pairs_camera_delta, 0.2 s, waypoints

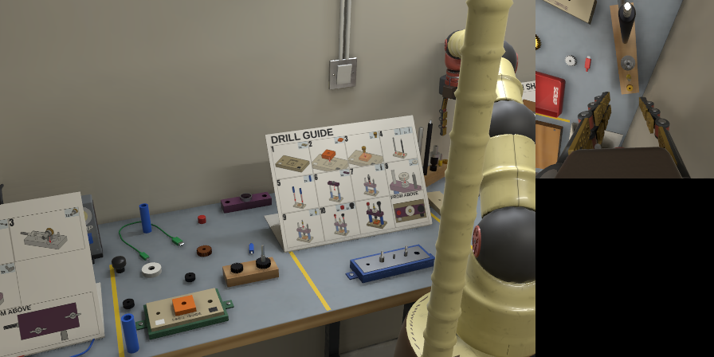R 581 -147 1670, 10 87 49, -62 -33 71, 54. Base. Camera 765, -3 -90 -44

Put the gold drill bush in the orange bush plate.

position x=+0 y=+10 z=+6 rotation rx=-0.1 ry=+0.0 rz=+0.0 | base forward=+0 left=+0 turn_left=+0.0
